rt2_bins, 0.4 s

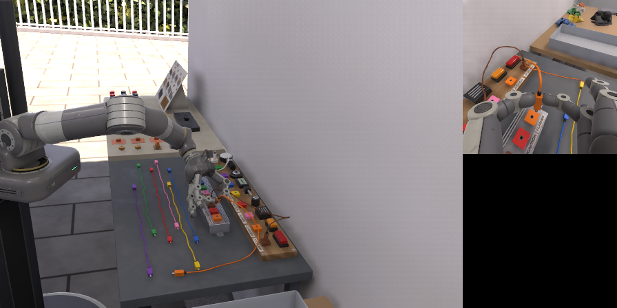R 664 156 134, 65 -51 -56, -61 -79 1, 9, tips 0 -19 157, 30 95 176, 0 13 160, -30 97 176. Base. Camera 910 -1108 863, -15 91 -39, 98 19 6

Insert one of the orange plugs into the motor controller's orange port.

0 135 132 102 128 128 128 255 128 128 128 128 128 128 128 128 128 128 128 128 128 128 128
